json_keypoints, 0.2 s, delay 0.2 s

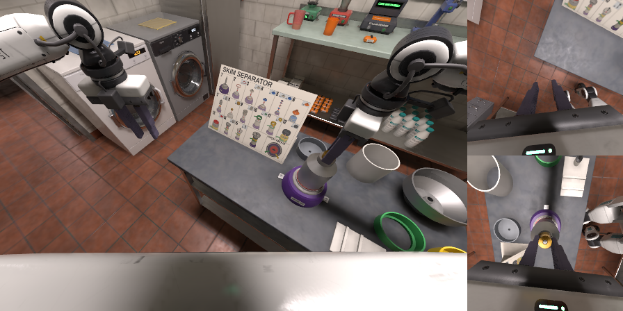R 403 -278 227, 1 0 -100, -78 63 -1, 32. L 468 256 249, 1 0 -100, -3 -100 0, 35. Base. Camera 143 -1 588, 58 0 -81, 0 -100 0
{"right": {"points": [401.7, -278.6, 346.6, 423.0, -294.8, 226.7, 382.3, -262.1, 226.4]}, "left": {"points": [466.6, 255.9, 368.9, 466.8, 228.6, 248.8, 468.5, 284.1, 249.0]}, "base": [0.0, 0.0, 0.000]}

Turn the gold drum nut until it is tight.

{"right": {"points": [402.0, -277.1, 346.8, 411.4, -296.3, 226.9, 394.2, -258.7, 226.7]}, "left": {"points": [466.5, 256.2, 369.0, 466.8, 228.9, 248.9, 468.4, 284.4, 249.1]}}
